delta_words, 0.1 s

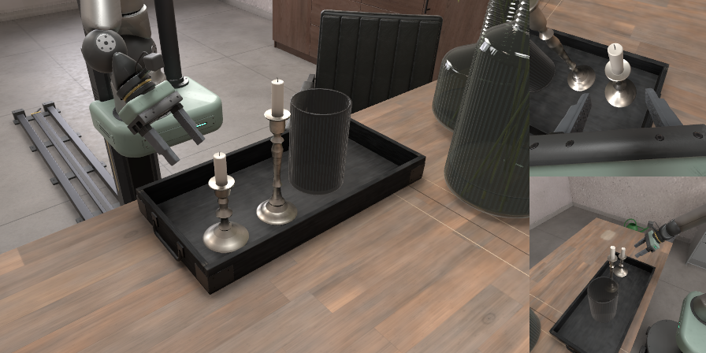R -153 446 736, 62 72 -32, -46 0 -89, 72. Camera 648, -1 57 82, 100 1 0

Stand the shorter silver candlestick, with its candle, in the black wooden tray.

R left 2 up 7 tipaway 0
